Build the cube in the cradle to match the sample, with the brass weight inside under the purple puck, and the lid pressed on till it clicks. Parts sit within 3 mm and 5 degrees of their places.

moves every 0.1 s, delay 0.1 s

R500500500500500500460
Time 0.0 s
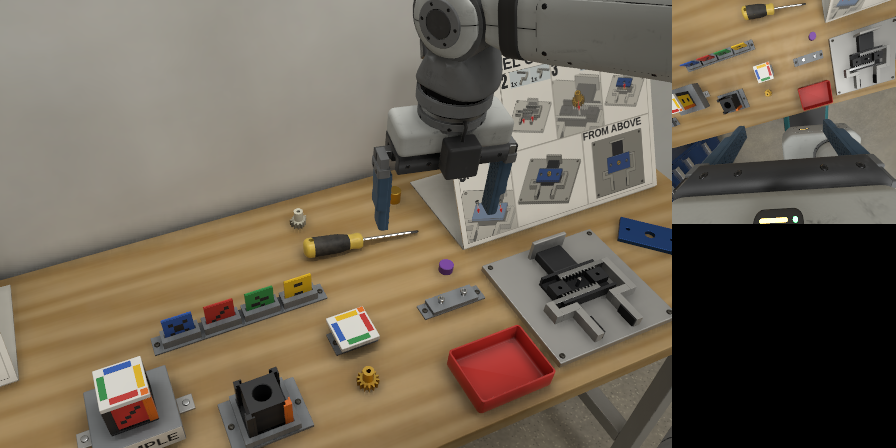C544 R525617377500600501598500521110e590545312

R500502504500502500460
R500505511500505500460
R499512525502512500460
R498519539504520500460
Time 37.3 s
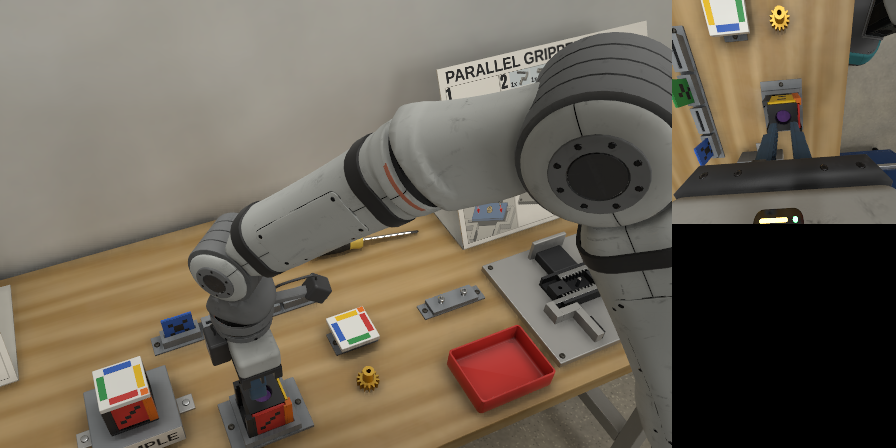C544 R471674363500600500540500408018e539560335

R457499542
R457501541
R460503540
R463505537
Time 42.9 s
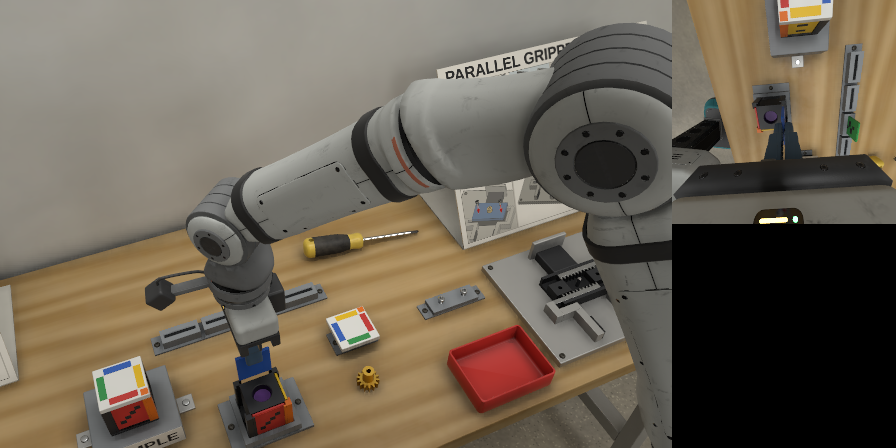C544 R472669367500600500460500592003e542558335

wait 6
R500501500
R501503500500499500500
R501504500
R500504500
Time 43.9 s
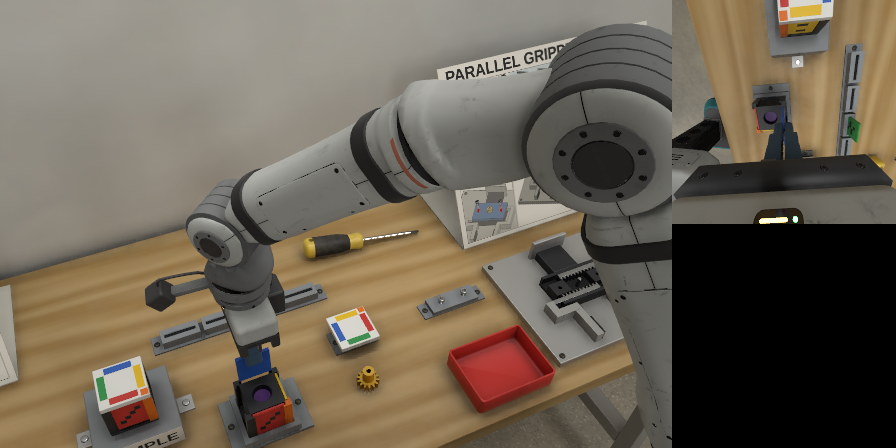C544 R472669367500600500460500591003e542558336

R500505500
R500505500
R500505500
R500505500
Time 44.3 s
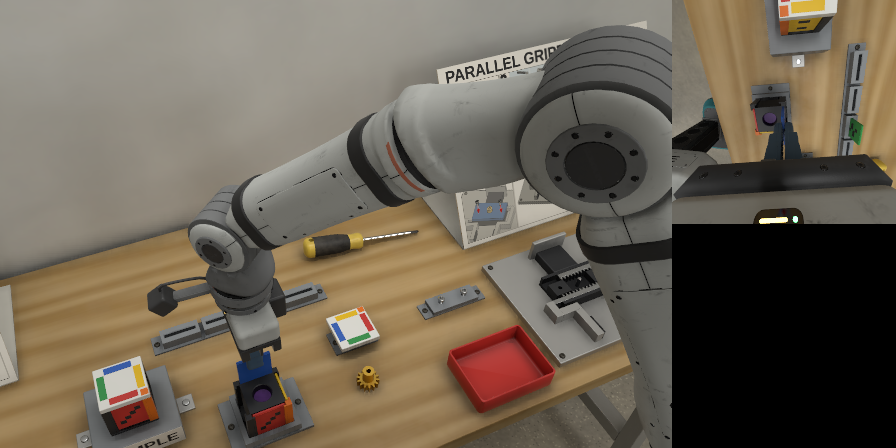C544 R472671367500600500459500591003e541559336

R500505500
R500505500
R500505500
R500505500
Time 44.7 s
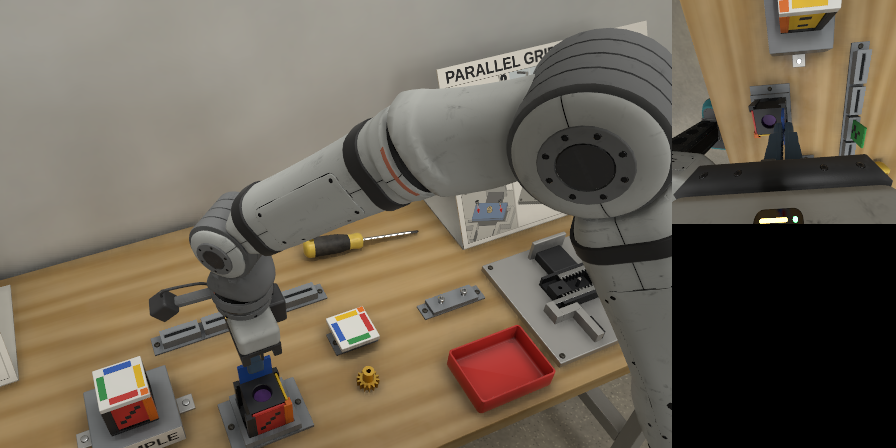C544 R472674367500600500459500591003e540559336

R500504500
R500505500
R500505500
R500505500
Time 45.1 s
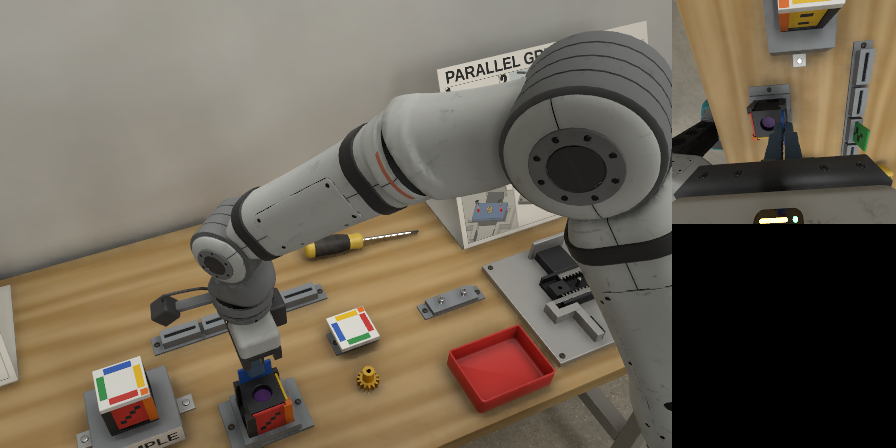C544 R472676367500600500459500591003e539560337

R501505500
R500505500
R500505500
R500505500
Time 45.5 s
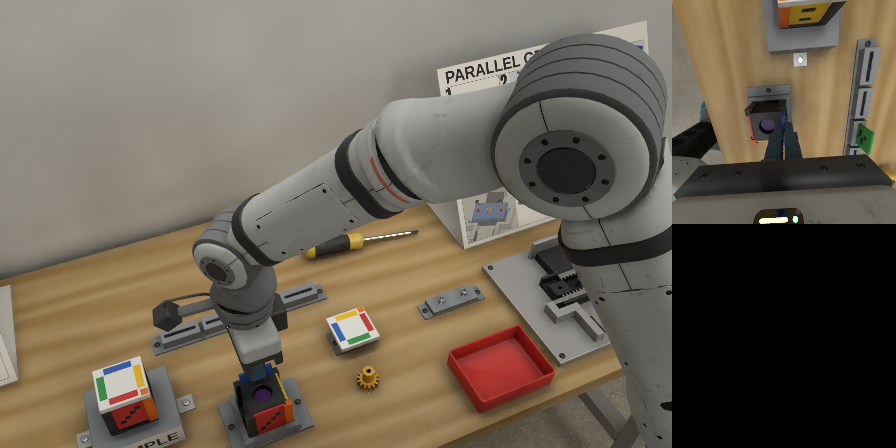C544 R472678368500600500459500591003e538561338

R501504500500500500515
hold
hold
hold
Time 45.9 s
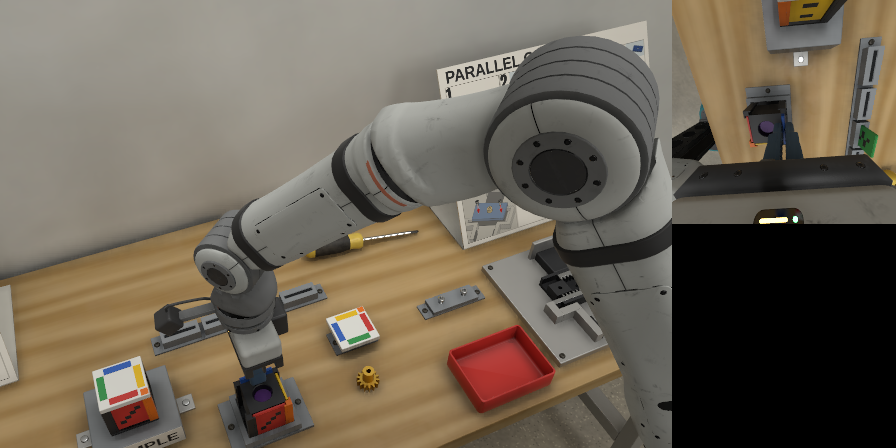C544 R472680368500600500459500591009e537561338

hold
hold
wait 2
R499493501
R499486505
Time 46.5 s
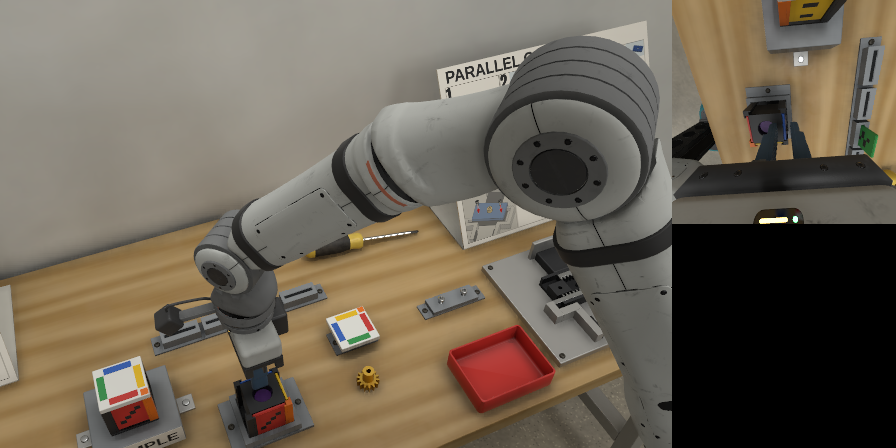C544 R472680368500600500459500591018e537561338

R498485521
R497489539
R496494552499501499500
R495498556
